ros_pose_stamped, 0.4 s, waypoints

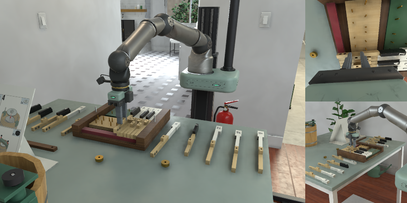R 726 -155 72, 0 0 -100, -100 -1 0, 25. Base. Camera 1491 281 464, -87 -35 -34, -37 93 0
pose: {position: {x: 0.7259, y: -0.1550, z: 0.0724}, orientation: {x: -0.712, y: 0.702, z: 0.001, w: 0.002}}
gripper: {position: 0.0250}
base: {forward: 0.0000, left: 0.0000, turn_left: 0.000}

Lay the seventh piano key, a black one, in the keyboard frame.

pose: {position: {x: 0.7264, y: -0.1546, z: 0.0632}, orientation: {x: -0.712, y: 0.702, z: 0.001, w: 0.002}}
gripper: {position: 0.0130}
base: {forward: 0.0000, left: -0.0002, turn_left: 0.000}
